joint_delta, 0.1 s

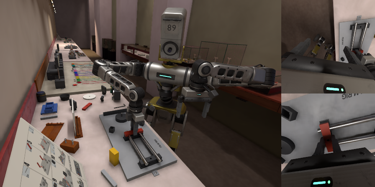R joints 99 23 -106 101 -85 77 -63, 418 -57 875, 1 -1 -100, 65 76 0, 23. L joints 120 51 -100 113 -68 95 -89, 381 199 1031, 0 0 -100, 50 -87 0, 110. Torso joints 356. Base. Camera 1008 204 1354, -86 -35 -38, -40 91 7

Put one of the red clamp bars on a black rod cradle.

R499500499500499499500517 B500500500
